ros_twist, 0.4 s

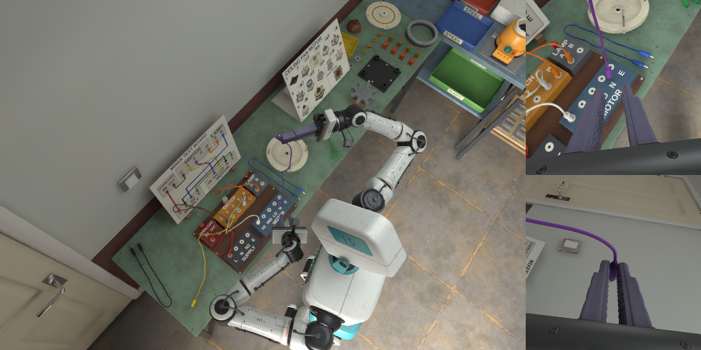R 394 -266 590, 70 71 1, -1 0 100, 11. L 299 -150 183, 30 -63 -72, -90 -43 0, 23. Base. Camera 245 379 1825, 12 -37 -92, -91 -41 5

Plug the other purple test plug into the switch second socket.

right_twist: {linear: {x: 0.000, y: 0.000, z: 0.000}, angular: {x: 0.00, y: 0.00, z: 0.00}}
right_gripper: {position: 0.000}
left_twist: {linear: {x: 0.032, y: -0.051, z: -0.065}, angular: {x: 0.01, y: -0.04, z: -0.02}}
left_gripper: {position: 0.023}
cmd_vel: {linear: {x: 0.000, y: 0.000}, angular: {z: 0.000}}
